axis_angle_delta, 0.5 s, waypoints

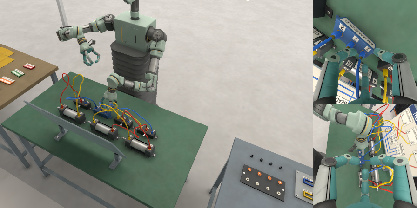R 462 -72 350, 33 70 -64, 90 -43 0, 27, tips 0 -22 133, 19 11 133, -19 11 132. L 557 77 76, 32 -10 -94, -88 33 -33, 47, tips 0 33 148, 27 -15 147, -27 -15 147. Base. Camera 1390 814 1234, -64 -28 -71, -45 89 6

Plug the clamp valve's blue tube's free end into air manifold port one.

right position: 0.0 0.0 0.0; gripper: 2.7; thumb: 0.0 0.1 0.0; index: 0.0 0.0 0.0; middle: 0.1 -0.1 0.0
left position: -10.9 2.7 9.5; rotation: -0.58 -0.81 0.03 0.9; gripper: 4.1; thumb: 0.0 -0.5 -0.1; index: -0.2 0.1 0.0; middle: 0.2 0.1 0.0
base: 0.0 0.0 0.0
